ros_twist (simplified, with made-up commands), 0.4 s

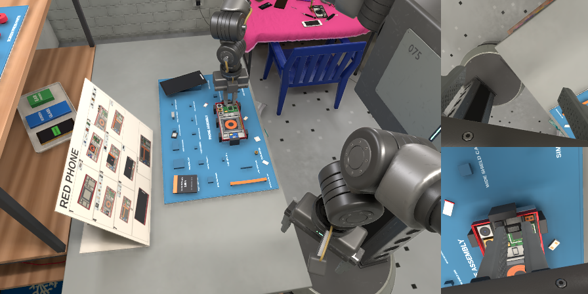R 407 -405 55, 0 0 -100, -100 8 0, 18. L 401 189 245, 0 0 -100, 59 -81 0, 110. Base. Camera 623 349 836, -14 -58 -80, -97 23 0

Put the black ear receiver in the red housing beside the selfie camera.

right_twist: {linear: {x: -0.003, y: -0.004, z: -0.022}, angular: {x: 0.00, y: 0.00, z: 0.00}}
right_gripper: {position: 0.011}
left_twist: {linear: {x: 0.000, y: 0.000, z: 0.000}, angular: {x: 0.00, y: 0.00, z: 0.00}}
left_gripper: {position: 0.110}
cmd_vel: {linear: {x: 0.000, y: 0.000}, angular: {z: 0.000}}
